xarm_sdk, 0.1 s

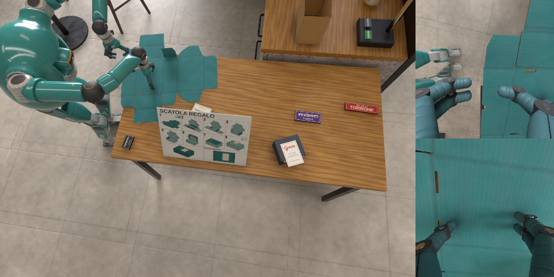R 555 -50 18, -1 1 -100, -13 99 1, 102, tips 0 -60 145, 12 59 146, -12 60 146. L 382 91 62, 5 -1 -100, 100 -4 5, 39, tips 0 29 129, 12 -28 130, -12 -28 130. Base. Camera 943 -912 1364, -6 34 -94, 100 -5 -8
right.set_servo_cartesian([555.0, -50.3, 18.1, 179.6, -0.3, -172.3])
right.set_gripper_position(688)
right.move_thumb(0.0, -59.8, 145.0)
right.move_index(11.5, 59.1, 146.4)
right.move_middle(-11.5, 59.6, 146.4)
left.set_servo_cartesian([382.4, 91.5, 61.8, 176.9, 0.4, 87.7])
left.set_gripper_position(266)
left.move_thumb(0.0, 28.7, 129.5)
left.move_index(11.5, -27.8, 130.3)
left.move_middle(-11.5, -27.8, 130.2)
base.move(0.0, 0.0, 0.0)

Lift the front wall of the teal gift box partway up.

right.set_servo_cartesian([555.3, -52.4, 3.2, 180.2, -0.8, -172.4])
right.set_gripper_position(586)
right.move_thumb(0.0, -55.7, 146.0)
right.move_index(11.5, 55.6, 147.5)
right.move_middle(-11.5, 56.1, 147.4)
left.set_servo_cartesian([384.8, 90.2, 59.8, 176.9, 0.4, 87.6])
left.move_thumb(0.0, 28.9, 129.2)
left.move_index(11.5, -28.3, 130.5)
left.move_middle(-11.5, -28.2, 130.5)
